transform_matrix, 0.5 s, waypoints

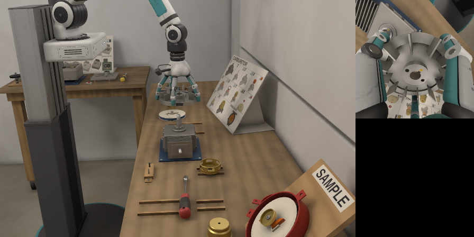R 516 -174 1023, 0 0 -100, 25 97 0, 158, tips 0 -89 145, 84 -25 147, 53 74 145, -54 75 145, -85 -26 146. Base. Camera 531 -1628 1446, -2 94 -34, 100 0 -4
matrix: -0.968 0.250 -0.001 0.516 0.250 0.968 0.004 -0.174 0.002 0.004 -1.000 1.023; gripper: 0.158; thumb: 0.000 -0.089 0.145; index: 0.084 -0.025 0.147; middle: 0.053 0.074 0.145; ring: -0.054 0.075 0.145; little: -0.085 -0.026 0.146
base: 0.000 0.000 0.000

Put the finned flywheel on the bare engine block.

matrix: -0.968 0.252 0.000 0.516 0.252 0.968 0.003 -0.174 0.001 0.002 -1.000 1.027; gripper: 0.150; thumb: -0.001 -0.072 0.150; index: 0.042 -0.008 0.151; middle: 0.027 0.041 0.152; ring: -0.024 0.038 0.151; little: -0.046 -0.011 0.151
base: -0.006 -0.103 -0.002
